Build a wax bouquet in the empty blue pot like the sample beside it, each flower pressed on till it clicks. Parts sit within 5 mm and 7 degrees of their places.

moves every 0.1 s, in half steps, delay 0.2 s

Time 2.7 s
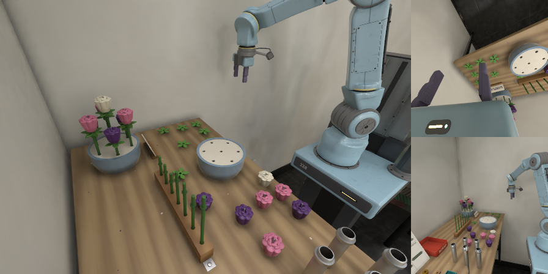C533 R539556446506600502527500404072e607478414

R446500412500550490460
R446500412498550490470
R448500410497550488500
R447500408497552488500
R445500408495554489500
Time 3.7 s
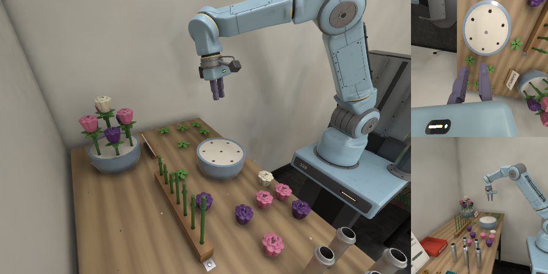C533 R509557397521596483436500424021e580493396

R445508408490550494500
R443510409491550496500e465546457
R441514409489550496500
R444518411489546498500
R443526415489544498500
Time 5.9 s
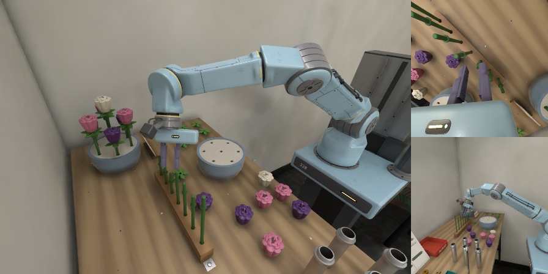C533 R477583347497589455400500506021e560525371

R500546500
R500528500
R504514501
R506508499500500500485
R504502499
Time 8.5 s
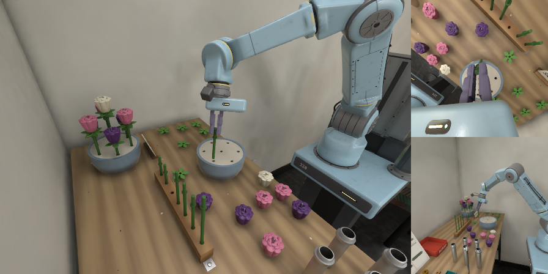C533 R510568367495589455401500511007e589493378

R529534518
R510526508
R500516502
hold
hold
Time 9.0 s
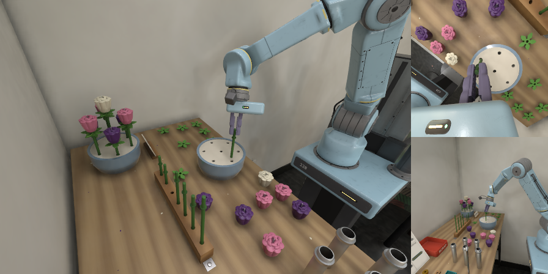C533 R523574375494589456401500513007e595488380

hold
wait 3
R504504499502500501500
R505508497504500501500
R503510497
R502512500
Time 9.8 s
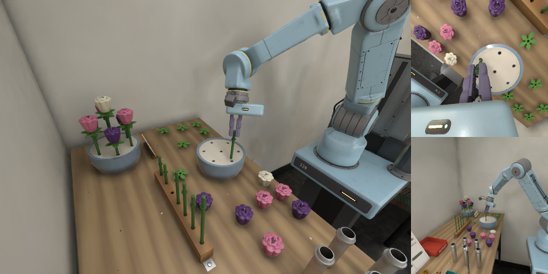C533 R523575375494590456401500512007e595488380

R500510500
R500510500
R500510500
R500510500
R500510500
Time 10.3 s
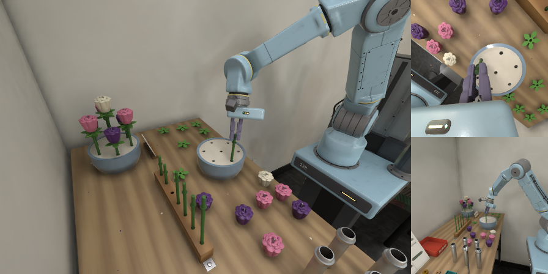C533 R523578375494590457401500512007e594489379

R500512500
R500512500
R500510500
R500510500
R500510500
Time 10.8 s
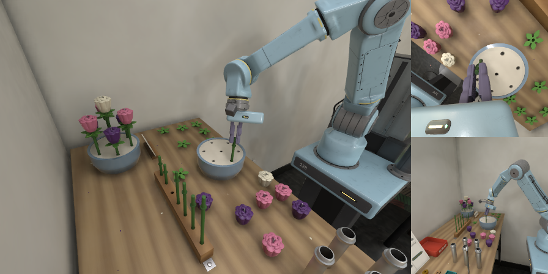C533 R523581374494590457401500512007e593490378

R500510500
R500510500
R500512500
R500512500
R500510500
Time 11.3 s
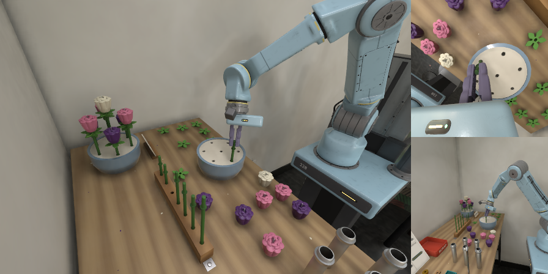C533 R524584374494590457401500512007e592491377

R500510500
R500510500
R500510500
R500508500
hold
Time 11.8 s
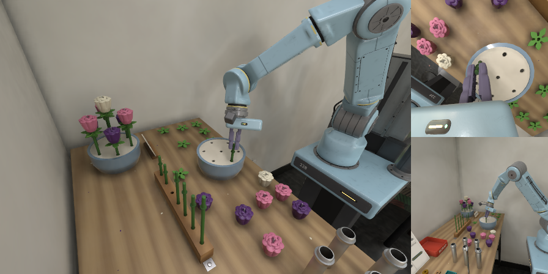C533 R524587375494590457401500512007e590492377

hold
R500502500500500500514
hold
hold
hold
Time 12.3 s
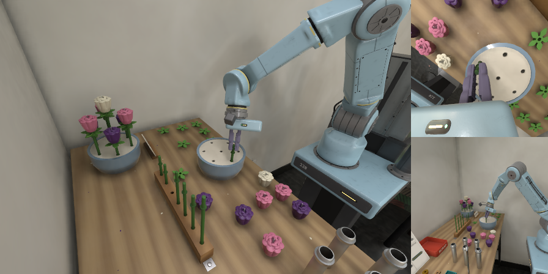C533 R524588375494590457401500512009e590493377

hold
hold
R494488501
R488476501
R487458499
R484448494502502500500
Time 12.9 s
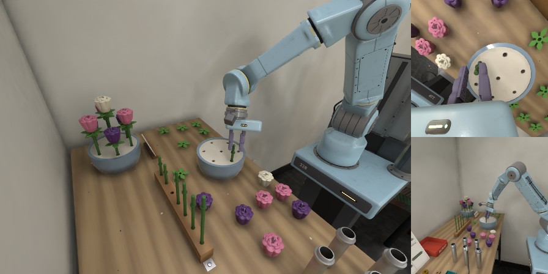C533 R523587375494590457401500512021e590492377

R459446485504514499500
R431456477506526499500
R419472472508532498500
R421482472510534498500
R422490474510534498500
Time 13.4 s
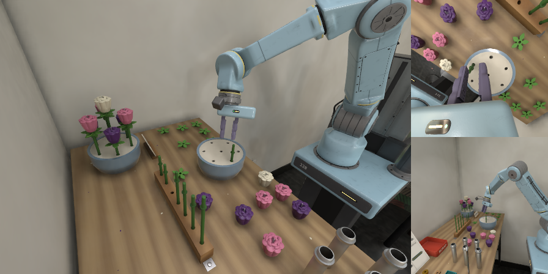C533 R516576373492591460402500520021e591493375

R422494475508534498500
R422498475507536496500
R422504474507536496500e448570463
R418512474507534496500e440578471
R417518472507532496500
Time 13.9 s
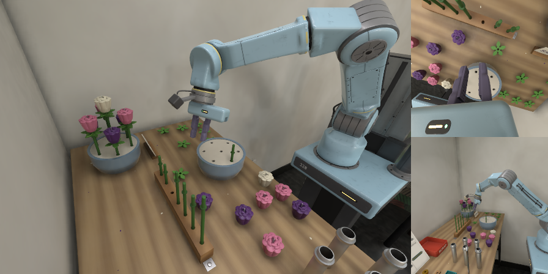C533 R492572365483595473415500552021e580506365

R431530477505524497500
R449540483503516497500
R471536492
R489526498
R500514500
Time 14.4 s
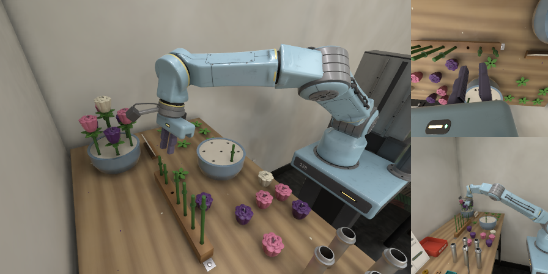C533 R474577359481597483430499571021e565526361

hold
hold
hold
hold
R499512504
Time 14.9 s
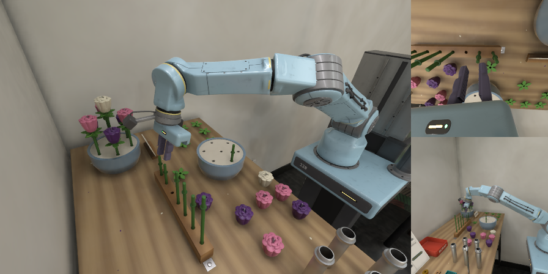C533 R472582359481597483431499573021e564528361

R498526507498502500500
R497542505
R499550502
R498544500
R500530500
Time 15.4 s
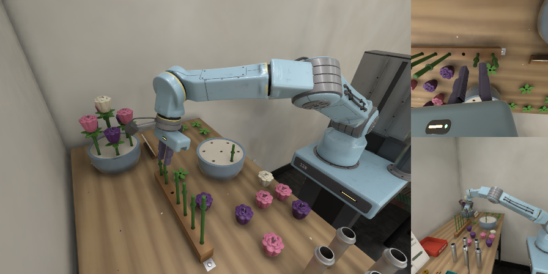C533 R471588360481597482432500573021e563529360

R504514499
R505508495500500500485
hold
R501502498
hold
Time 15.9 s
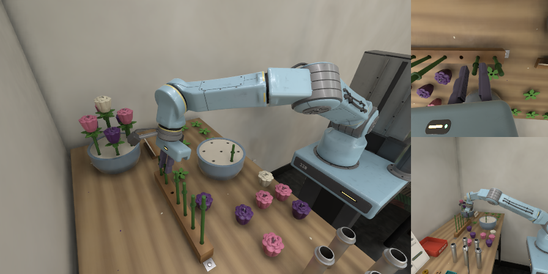C533 R472594359481597483432500573020e563532358

R500500500
hold
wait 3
R499488502
R500474502
R501452504
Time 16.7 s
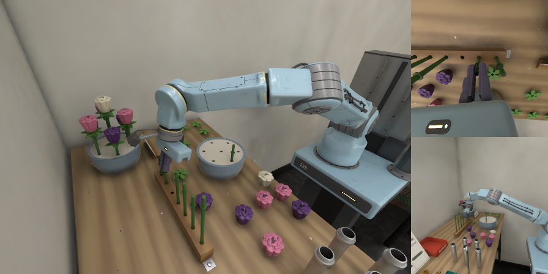C533 R472594359481597482432500573007e563532358

R506436507
R520428522
R536432537500498500500
R550442554e541438509
R556456563500498500500e545440508
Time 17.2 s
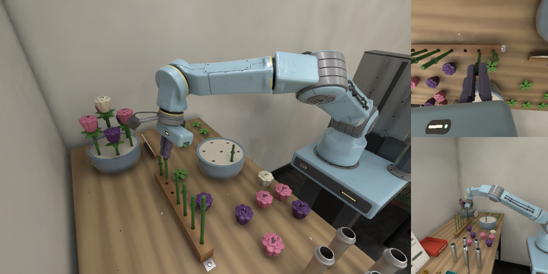C533 R474581361481597482432500573007e566525361

R561468568
R563478567502498500500
R564490569
R559502566500498500500
R545518551
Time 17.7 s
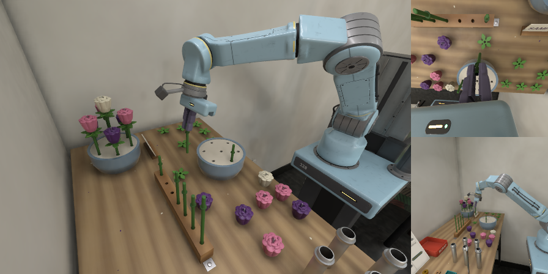C533 R489570377481597482430499572007e578508364

R531528534
R514528515
R503522505
hold
R500504500
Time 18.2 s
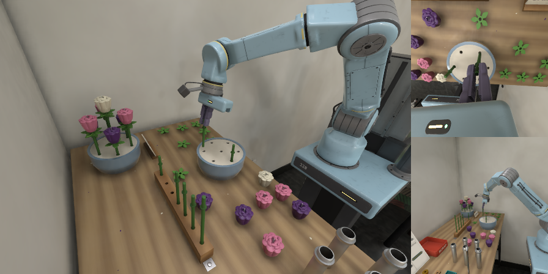C533 R500573389481596482430499571007e583501368

hold
hold
hold
R501502498501500498497
R503506497
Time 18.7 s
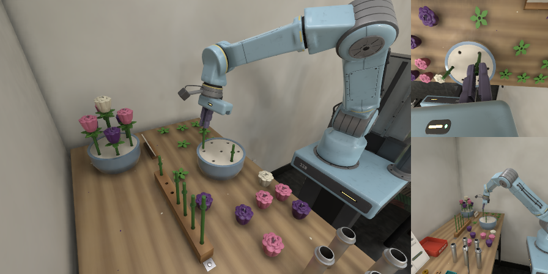C533 R500576389481597482430499571007e583502367

R503510497501500498500
R502510500
R500512498
R500512500
R500512500
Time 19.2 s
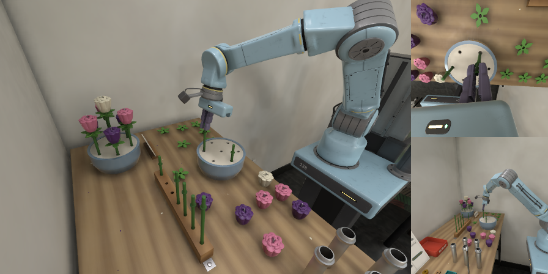C533 R501578388483597483430500571007e582503366

R500510502
R500512502
R500510500
R500510500
R500510500
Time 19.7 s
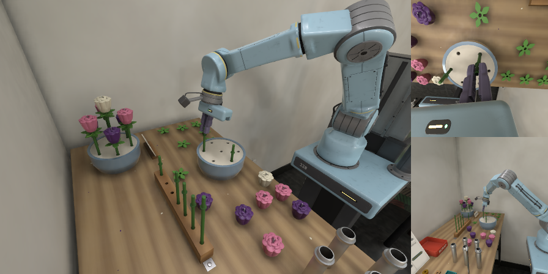C533 R501581389482597483430500571007e581504366

R500510500
R500510500
R500510500
R500512500
R500512500
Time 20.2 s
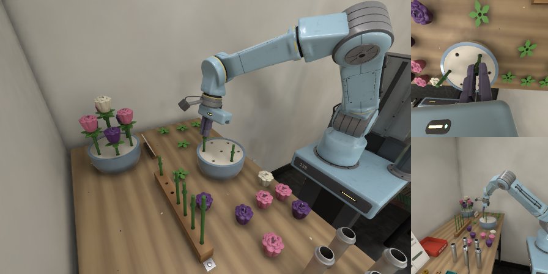C533 R501583388483597483430500571007e580505365

R500510500
R500510500
R500510500
R500512500
R500510502
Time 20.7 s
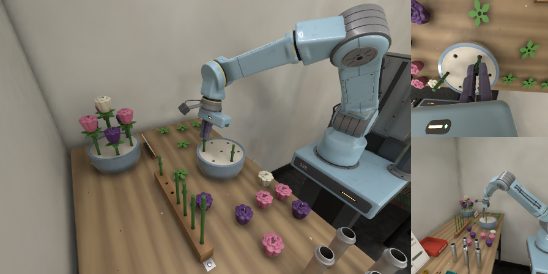C533 R501586389483597483430500571007e579506365

R500508502
hold
R500502500
R500502500502500500500
hold
R500502500502500500514
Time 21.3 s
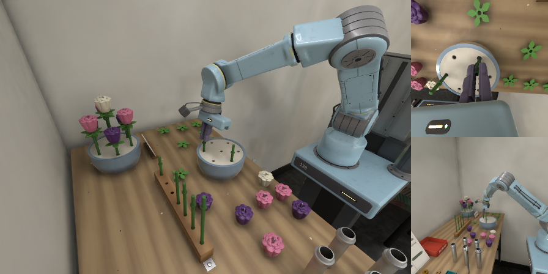C533 R501588389483597483430500571007e579507365

hold
hold
hold
hold
hold
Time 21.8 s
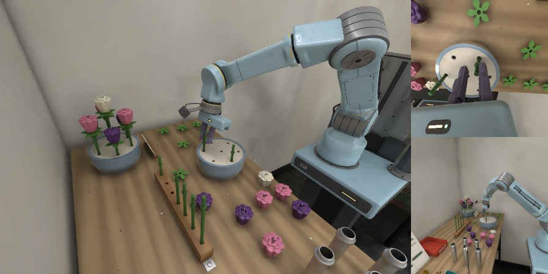C533 R501588389483597484430500571021e579507364

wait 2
R497490505
R493476506
R490458502
R484448492498498500500
R461450474497496503500
R436458458495494505500
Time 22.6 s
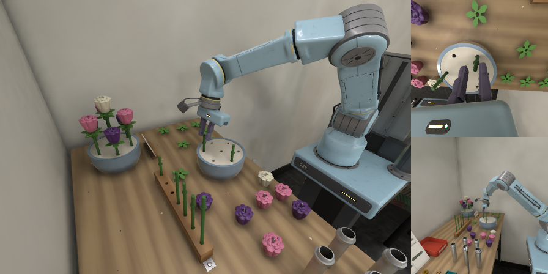C533 R499583389483597484430499571021e579506366

R419474445495494505500
R412486443493492506500
R412502443493492506500
R417512444493492506500
R431528453495494505500e448566504
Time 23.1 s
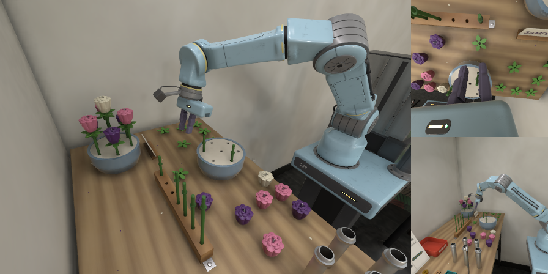C533 R482574378480596478426500567021e571512368

R449538467495496503500
R473536484
R491526496499500502500
R500512500
R500506500
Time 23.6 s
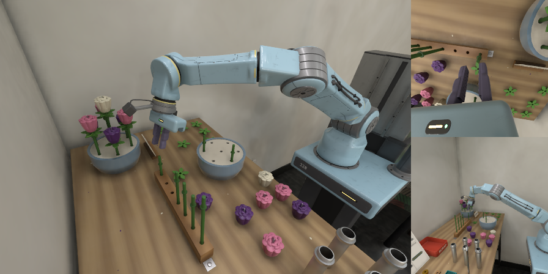C533 R466581368479594473423501564021e559527370

hold
hold
hold
R499512502
R497526503
R497542503
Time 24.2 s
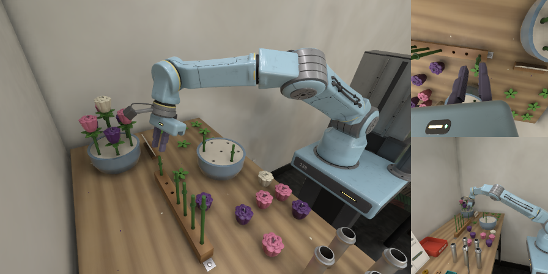C533 R466582368477594473423500564021e559527369

R498546500
R500540500
R500528500
R504514499
R505506497500500502485
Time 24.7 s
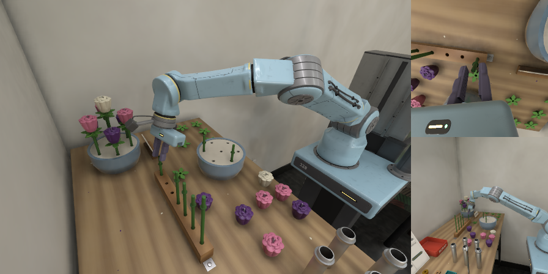C533 R465592368478594473423500564021e557531368

R505502495
hold
hold
hold
hold
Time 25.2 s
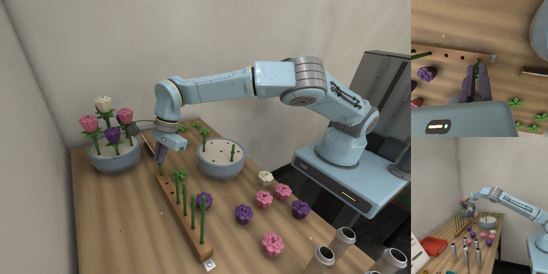C533 R467594368477594473423499564008e558530367

R498488500
R499472502
R500444502
R503424505
R517410510
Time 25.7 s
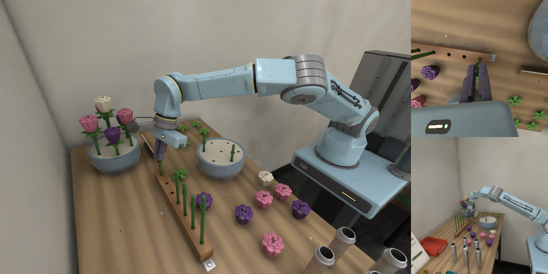C533 R467590368477594473423500564007e558529367

R531410519500502500497
R548418528e544438504
R558430537e552436502
R568442543e559432506
R575452548e562430512
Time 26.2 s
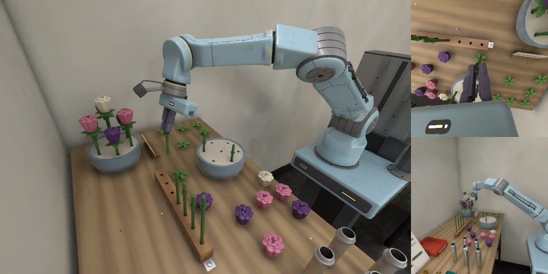C533 R473569372477594474424499565007e566516370

R580466551e565434513
R583476554e568438517
R585488554e565444522
R587496555e566448525
R585510554e560454527
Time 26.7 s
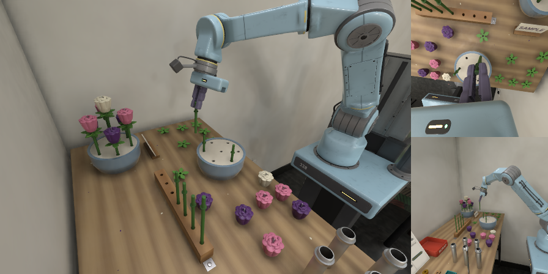C533 R496557386476594474424499565007e583498373

R582524552e552460529
R575542548e539472526
R561556541e521484520
R540564528e500498508
R522560515e485508497
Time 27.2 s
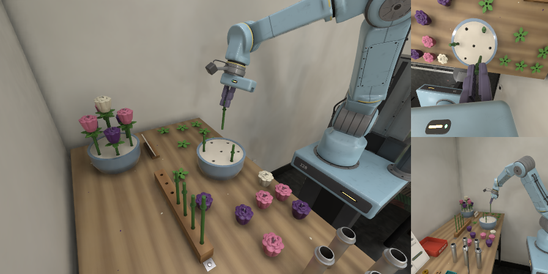C533 R518563399477594474424499564007e599486380

R510546506
R502528501
R500512500
hold
hold
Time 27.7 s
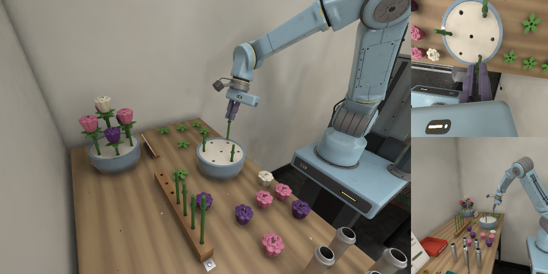C533 R522575402477594474424499565007e597487381

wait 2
R500502500
R504506499
R505508497
R503510497
R500510500
